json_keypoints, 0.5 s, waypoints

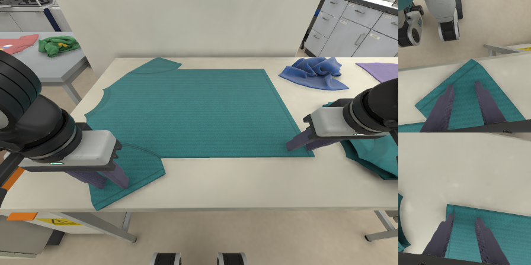R 396 -272 845, 34 1 -94, -2 100 0, 42. L 295 196 843, 9 0 -100, -2 100 0, 42. Base. Head 0 49. Camera 148 0 1180, 66 0 -75, 0 -100 0
{"right": {"points": [354.7, -273.0, 957.6, 396.7, -303.4, 845.0, 395.5, -241.2, 844.9]}, "left": {"points": [283.7, 196.2, 962.9, 294.0, 226.7, 843.3, 295.0, 165.2, 843.5]}, "base": [0.0, 0.0, 0.000], "head": [0.001, 0.850]}

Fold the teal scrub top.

{"right": {"points": [354.5, -273.1, 949.9, 396.5, -303.5, 837.3, 395.3, -241.4, 837.2]}, "left": {"points": [283.7, 196.2, 955.6, 294.0, 226.7, 836.0, 295.0, 165.2, 836.2]}}
